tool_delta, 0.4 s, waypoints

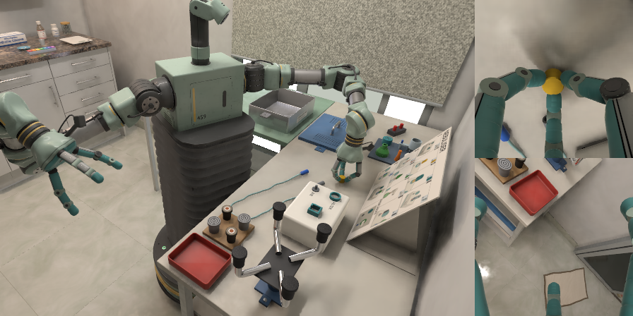R -305 450 530, 76 62 -22, -24 -5 -97, 142, tips 0 -82 147, 71 41 147, -71 41 147. L 420 679 881, 0 100 0, 77 0 -64, 18, tips 0 17 146, 16 -9 146, -14 -8 146. Base. Camera 705, 2 57 82, 100 -4 0

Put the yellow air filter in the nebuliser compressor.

R500500500 L483504431500500500486t500488494i485508492m515508492 B500500500
